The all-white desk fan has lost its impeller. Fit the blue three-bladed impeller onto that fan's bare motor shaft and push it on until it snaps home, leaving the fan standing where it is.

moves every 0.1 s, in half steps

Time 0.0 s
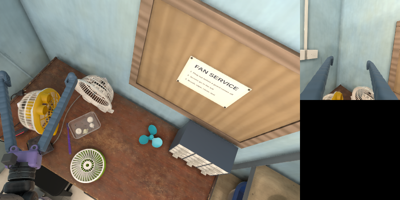C565 R429664340490507599599504509190e435547230

R499496498500500500496
R507498498501500496500
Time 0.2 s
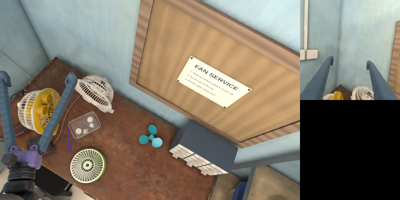C565 R429664340490507599599504509186e435547230

R518504495500500492486
R542512489498502483500
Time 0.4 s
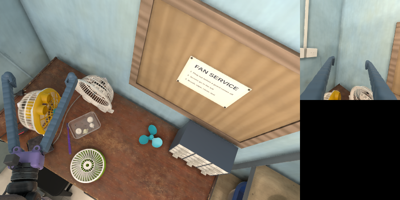C565 R432665339491508599600499509176e436548230

R565518482499502473485
R583528477498502462500
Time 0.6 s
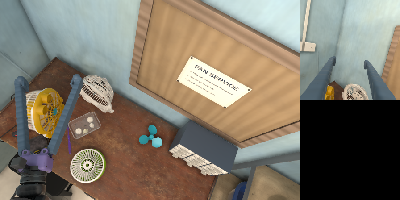C565 R440668337492509599599487509161e440549228

R599540473496502453484
R601546471496500447500
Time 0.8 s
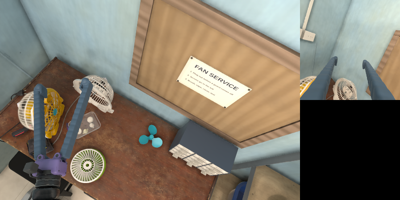C565 R451673334494511599594469509146e447552224

R602548469495498443485
R602550469493496440500
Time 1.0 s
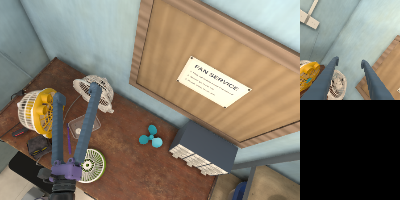C565 R463679331495513599585448511132e455556220

R600552469492494438485
R598554468493492434500
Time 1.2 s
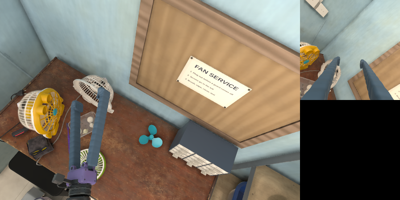C565 R474685328495516599569430515117e461559216

R593556469492490431485
R590558473492488431500
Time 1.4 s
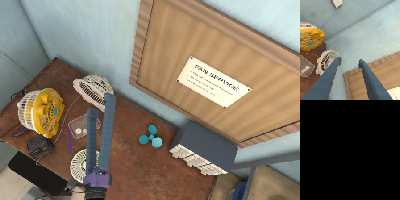C565 R484692325495520598547414520103e467563212

R586558472491488433487
R586558474491486433500
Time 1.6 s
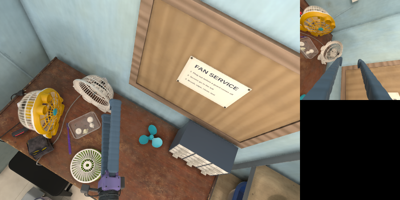C565 R494699322494523597523406524090e473568208

R583558475492484431486
R582560474492484431500
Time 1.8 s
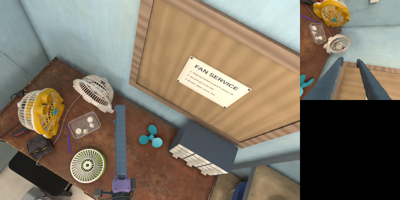C565 R503706319493527596496404526077e478573206

R579560476491482433487
R574562479489480433500
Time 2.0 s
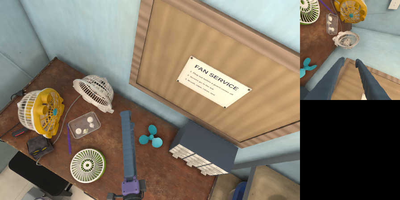C565 R512713317492531595469409527064e482577203

R576566479489480433486
R576568481491478433500
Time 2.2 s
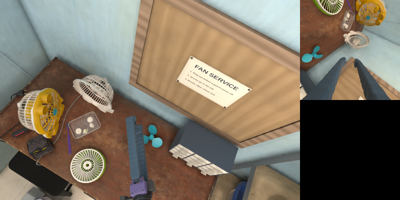C565 R520721315492536593445421526050e486582202

R576572481491476435491
R575576485491476435500
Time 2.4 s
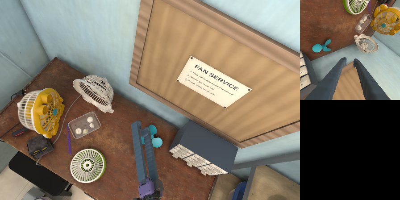C565 R529729313491540591425437520042e490588201

R573580489491476435500
R568586494490476437500
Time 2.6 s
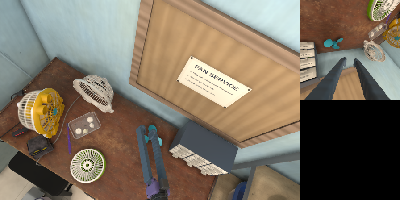C565 R537739312491545589410458512042e493596201

R563588498491474442500
R552586506493476448500
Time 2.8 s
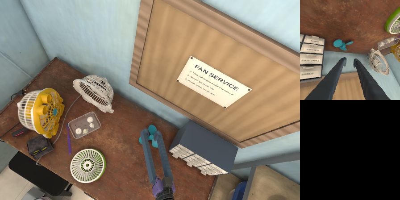C565 R542747312491548587404473505042e496604202

R542584511493480457497
R527570516494484467497
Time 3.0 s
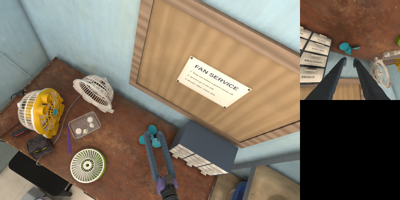C565 R548759313490552585401492493039e499612203

R516552517498490479500
R507532514499498487500
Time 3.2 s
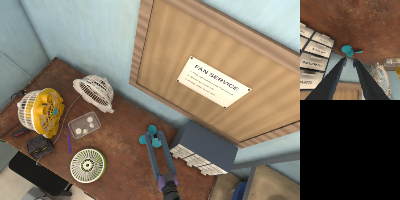C565 R549764315490553585401498489039e500618205

R502516509500502494500
R499506504499502498500
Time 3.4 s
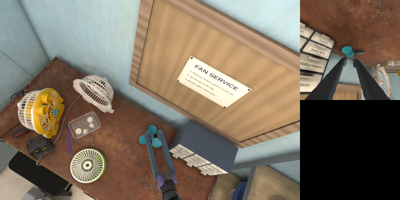C565 R549766316491553584401500490039e500620206

hold
hold
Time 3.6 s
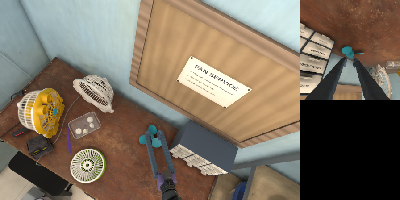C565 R549766316492553584400500490039e500620207

hold
hold
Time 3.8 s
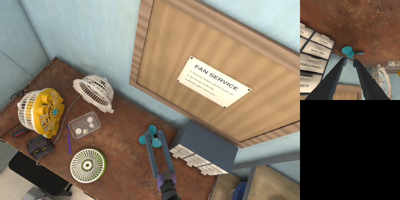C565 R549766316492553584400500490039e500620207

hold
hold
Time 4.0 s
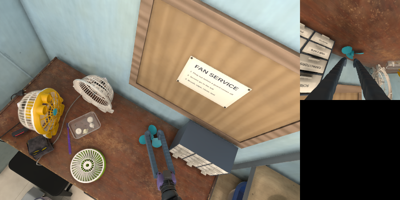C565 R549766316492553584400500490039e500620207

R497492497
hold
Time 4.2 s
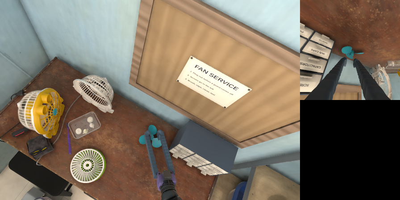C565 R549766316492553584400500490039e500619207

hold
hold
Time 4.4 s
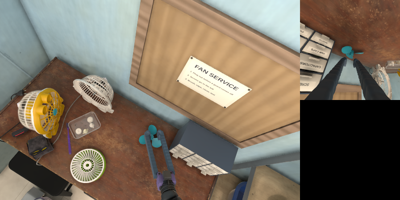C565 R549766316492553584400500490039e500619207

R497502505
R493508511500500500496
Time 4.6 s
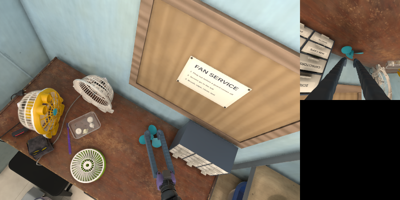C565 R549766317492553584400500490039e500619207

R492520514
R492528512500498500497
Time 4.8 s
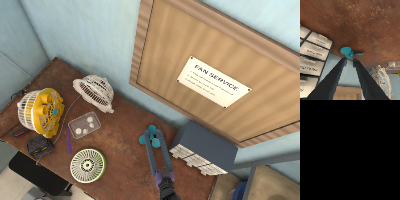C565 R548769319491553584401500490033e500621209

R494530507
R498526501
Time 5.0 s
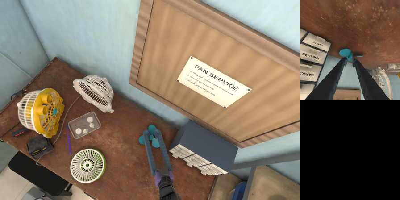C565 R547773319491553584401500489033e500625209

R500514500
R499506498
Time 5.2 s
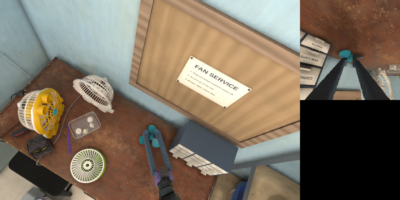C565 R547774320491553584401500489033e501627210

R499502498
hold
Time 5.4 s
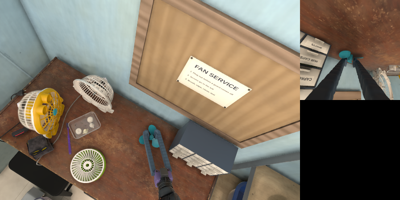C565 R547775319491553584401500489033e501628210

hold
R498496499500500500467
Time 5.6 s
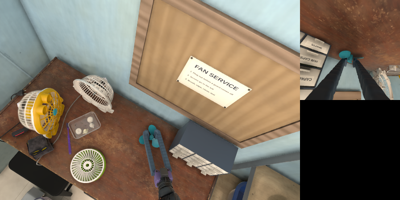C565 R547775319491553584401500489033e501628210

hold
hold
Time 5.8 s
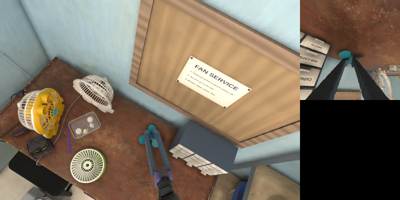C565 R547775319491553584401500489019e501628210

hold
hold
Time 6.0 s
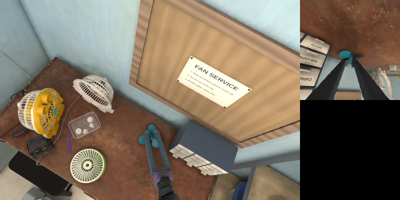C565 R547775319491553584401500489019e501628210

hold
R495486495
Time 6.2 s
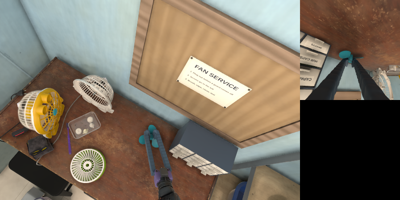C565 R547775319491553584401500489019e501628210

R490476491
R475458487495496497500
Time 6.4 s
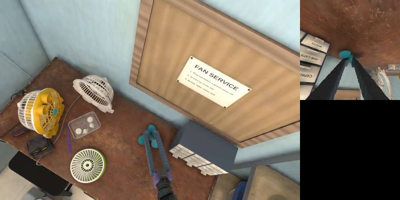C565 R546772318491554584401500490019e500625209

R461444485488488492500
R443438482477478485500
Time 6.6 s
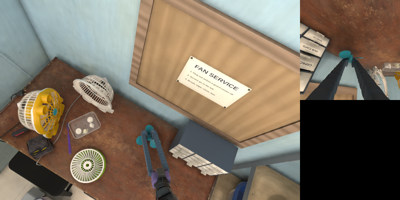C565 R541766316490558581401504485019e498615210

R428440483470470480500
R420446489465460470500
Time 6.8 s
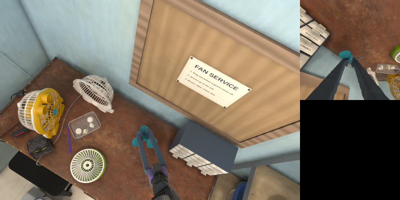C565 R533760315488568573404512473019e492602212

R417456494462454463500
R418466496463452461500
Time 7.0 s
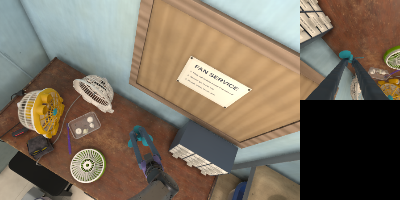C565 R526757314487576564410519460019e482588218

R421472499465450460500
R425476502468448458500
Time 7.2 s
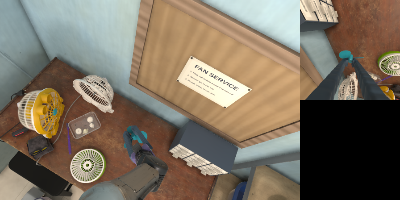C565 R515753314490586549427528437019e472578224

R426478507470448459500
R428482507474448460500
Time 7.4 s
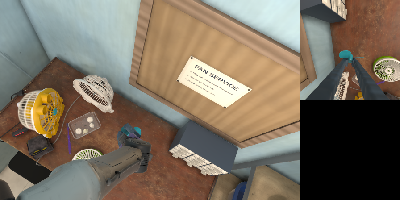C565 R507752315496592539446531422019e461570231

R427484509478446459500
R427486511482444460500
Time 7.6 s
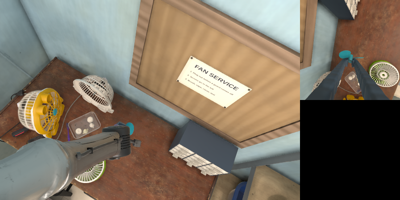C565 R499750316504595532468531411019e451564236

R426488513483444462500
R427492516487444465500
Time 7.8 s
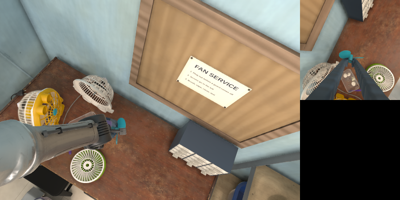C565 R491749318511595528493529405019e441559241

R429494516490444468500
R436494516493450473500
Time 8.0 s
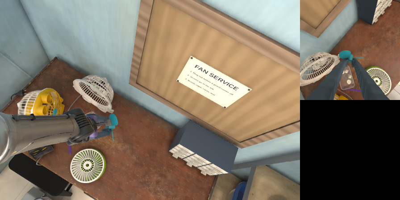C565 R484749320517594528516525405019e433557244

R446494516497458481500
R452496518498462485500
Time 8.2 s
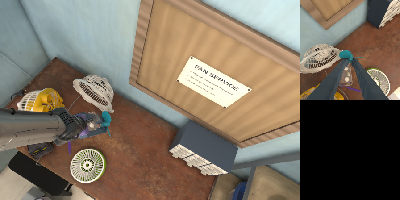C565 R478749321520593530532523408019e428555246

R456496517500466485500
R460494518501472490500
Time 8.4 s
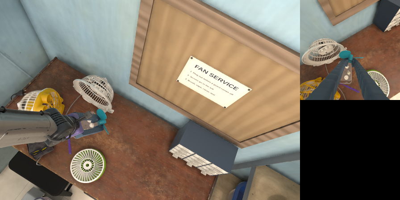C565 R473749323522592532544520413019e425554248

R466494520502476492500
R468496520503476495500
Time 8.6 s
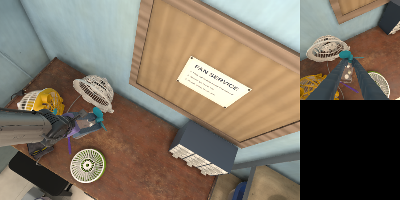C565 R470749325521591535552519417019e423554249

R466498520504476493500
R465498515504478493500
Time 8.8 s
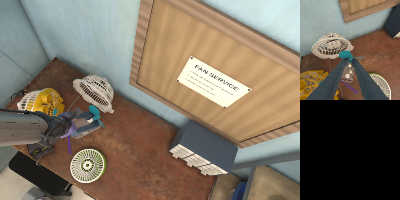C565 R466749328521590538560518422019e422554249

R460502526506472491500
R445506549509460490500
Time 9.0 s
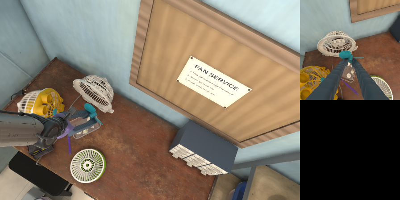C565 R462750331519589542570518431019e421555250

R445508564511460489500
R461508566512468493500
